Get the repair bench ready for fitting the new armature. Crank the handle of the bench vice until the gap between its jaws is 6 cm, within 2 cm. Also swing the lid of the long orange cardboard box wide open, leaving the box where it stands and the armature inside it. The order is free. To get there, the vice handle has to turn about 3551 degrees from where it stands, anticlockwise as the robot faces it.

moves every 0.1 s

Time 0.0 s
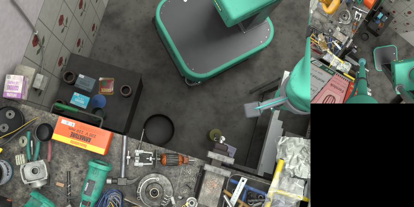C583 R561678271500600500452500588040e565594367

R499499501
R492504501499500500500
R480512501497500501500
R467521502495500502500
R458527502493500502500
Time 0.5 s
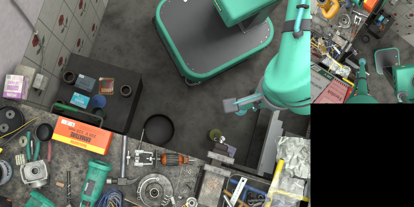C583 R551686271498600495452504588040e563594369

R454530501492500502500
R453530501492500503500
R453530501493500503500
R453530501493500503500
R453531501493500503500
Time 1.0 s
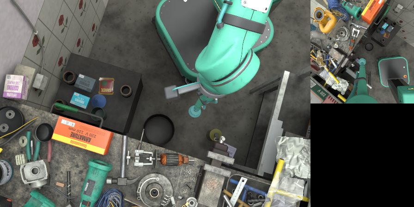C583 R525703271495598482452514587040e557595372

R454531501492500503500
R454530501492500503500
R453530502492500503500
R453531501492501503500
R454531501493501503500
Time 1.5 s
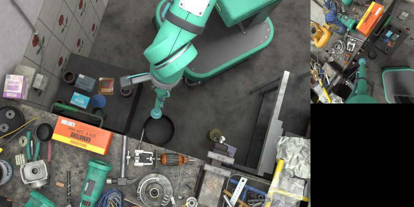C583 R500720271491594468451524584040e548599369

R454530501493500504500
R454530501492500504500
R454530501492500503500
R454530501492500503500
R458527501493500503500
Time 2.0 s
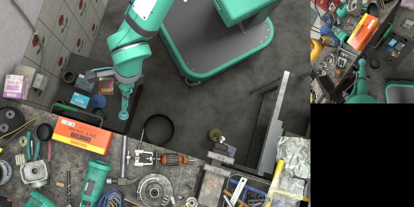C583 R475737271487589456450532580040e534609364

R465522502494501503500
R477514501496501502500
R490505501
hold
hold
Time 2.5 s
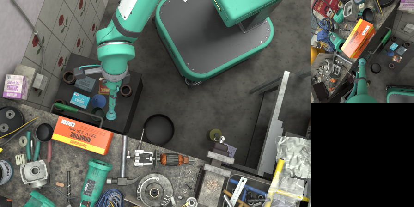C583 R466742271485587452450535579040e528615362

hold
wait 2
R501498501
hold
hold
R500498498
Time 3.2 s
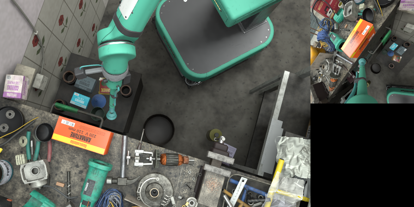C583 R467742271485587452450535579040e528615362

R498497487
R496496477
R496497479
R497497487
R498492494
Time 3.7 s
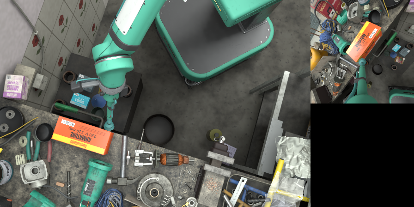C583 R465741262485587453450534579040e526617357

R499486498
R500481499
R500478498
R498475493
R496474488
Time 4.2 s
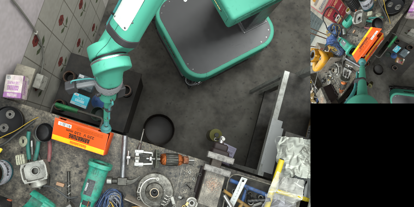C583 R464731260485587452450535579040e528613359

R494477482
R493480478
R492486475
R491491472
R491499471
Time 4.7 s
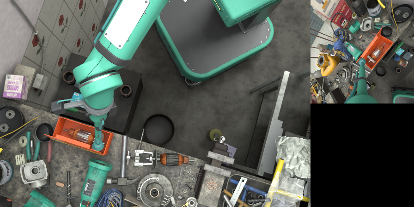C583 R460723246485587453450534579040e526616353

R491506471
R492512474
R493516478
R495517484
R497515490
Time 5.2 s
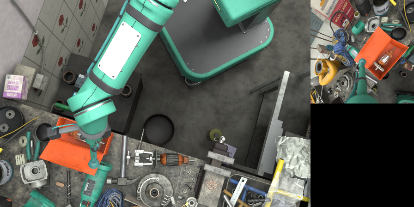C583 R456731233485587453450534579040e521628342

R499508496
hold
hold
R500498501
hold
R503495506499500501500
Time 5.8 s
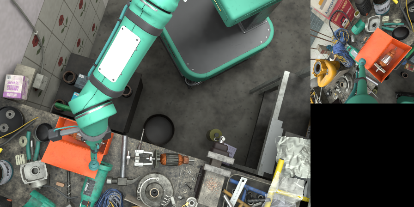C583 R456733233485587453450535579040e520630341

R507488516497501503500
R510482523495502505500
R514482525495501506500
R519484525495501507500
R522484525495501508500
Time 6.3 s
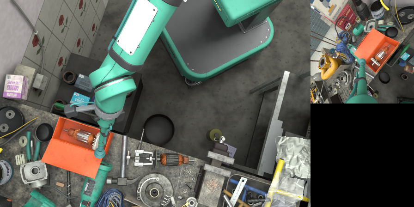C583 R462725243476580446448536577040e529616353

R525485525495501509500
R530488525495500510500
R534491524495499511500
R541493523496498513500
R547497522497497514500
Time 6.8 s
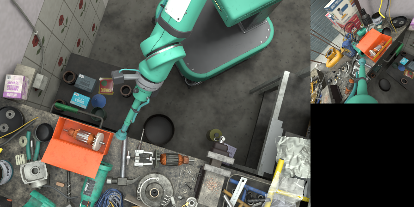C583 R479720256462568438440533573040e545605366

R553501522498496516500
R554503519498494517500
R552507515499492516500
R552509511500491516500
R551511508501491517500
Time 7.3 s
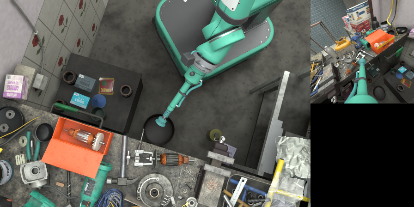C583 R508723265451553431425514564040e558602369

R549513505501490517500
R545514503501489516500
R542514502501489516500
R540515500502490516500
R539516499501490516500
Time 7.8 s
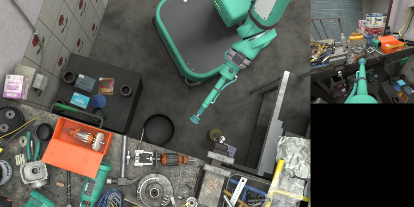C583 R531730267449540424415489551040e569610359

R537517498501489516500
R535518497501489517500
R533518496500490517500
R532519495499491517500
R531520494498491517500
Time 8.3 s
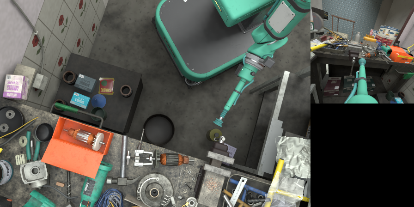C583 R552741264454524415416458534040e583627346

R530521494498491517500
R528521492498492517500e523545477
R526522491497492517500
R524522491496493516500
R520520493495494514500
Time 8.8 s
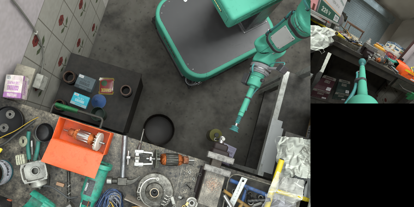C583 R567753260461506408429434526040e595653335

R512512495497496509500
R504504498
R500499500
R499499501500500500500
hold
hold
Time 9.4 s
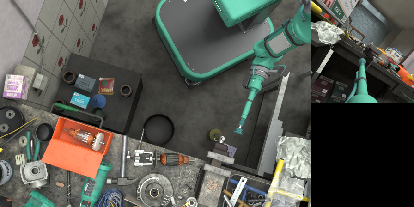C583 R571757259464500407434429525040e597660334

hold
hold
R499499500
R498499500
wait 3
R491499483
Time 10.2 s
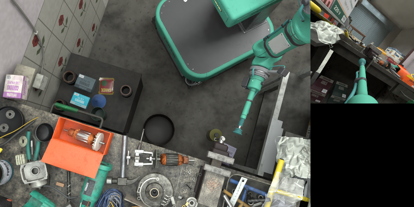C583 R570757258464500407434429525040e596660334

R481500466
R473505464
R470509474
R467509490
R464504504
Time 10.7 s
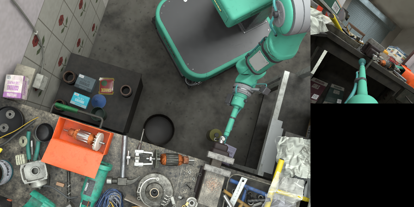C583 R555760244464500407434429525040e582664326

R461494512
R458481514
R464465512
R476452509
R496445503
